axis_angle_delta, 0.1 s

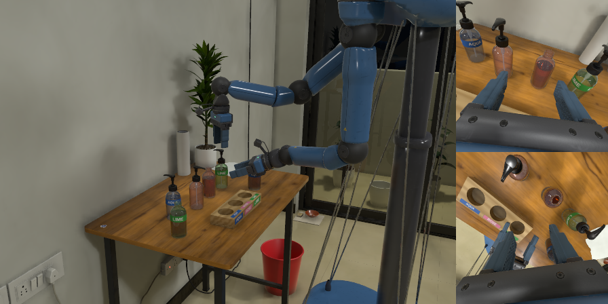R 582 97 1001, 0 -1 -100, 74 -67 0, 56. L 522 89 888, 92 13 -37, 14 -99 0, 78. Base. Camera -66 1692 1500, 34 -89 -30, -93 -36 1

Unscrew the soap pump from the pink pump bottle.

right position: 0.0 0.1 0.0; rotation: -0.66 0.32 0.69 0.1
left position: 0.0 0.1 0.0; rotation: -0.88 0.01 0.47 0.2
base: 0.3 1.9 -1.0
